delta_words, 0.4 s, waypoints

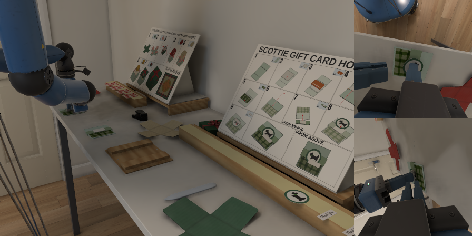R -416 407 1247, -45 47 76, 24 88 -41, 9. L -449 427 1302, 0 100 0, -51 0 86, 0. Base. Camera 452, 0 35 94, 100 1 0

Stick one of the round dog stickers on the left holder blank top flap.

R left 1 near 1 tipaway 0 open 2 L down 6 tipaway 0 B500501500
